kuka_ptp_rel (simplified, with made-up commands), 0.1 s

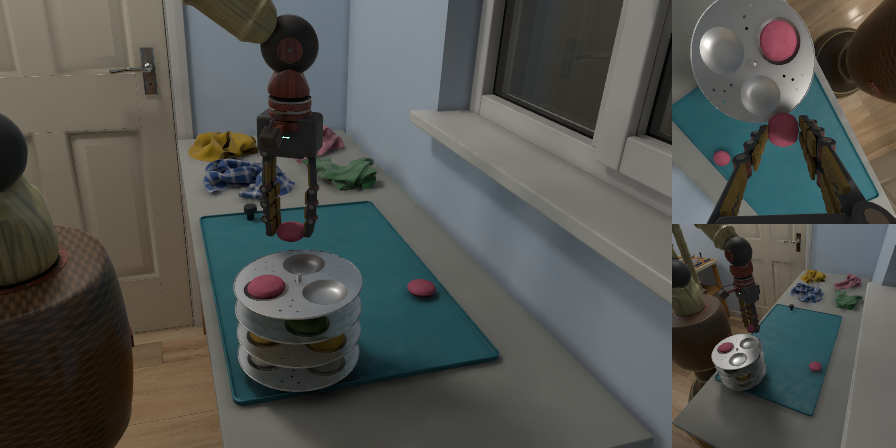R joints 23 -20 58 88 1 54 -72, 450 -176 206, 0 1 -100, -75 67 0, 46. Torso joints 178. Base. Camera 94 -964 617, 44 79 -43, 88 -48 3

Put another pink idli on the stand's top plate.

PTP_REL {A1 1.88, A2 0.78, A3 -0.56, A4 -0.77, A5 0.01, A6 0.55, A7 -1.88}
GRIP(45.9)
